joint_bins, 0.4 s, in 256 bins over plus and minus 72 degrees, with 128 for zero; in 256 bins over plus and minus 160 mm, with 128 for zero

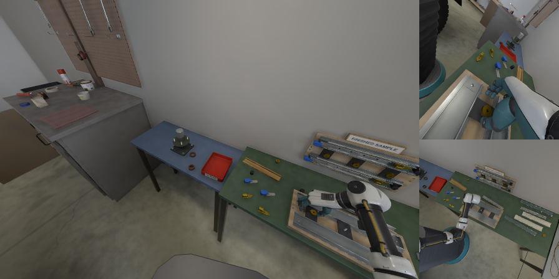R joints 17 38 84 72 -90 -70, 439 -374 42, -1 0 -100, 34 94 0, 48, tips 10 14 124, 24 78 125, 6 77 125, -10 40 66, -21 39 59. Torso joints 445. Base. Camera 75 10 698, 75 16 -64, 20 -98 -1

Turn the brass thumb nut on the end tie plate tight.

129 122 131 122 126 132 126 132 129 128 128 128 128 128 128 128 128 128 128 128 128 128 128 128 128 128
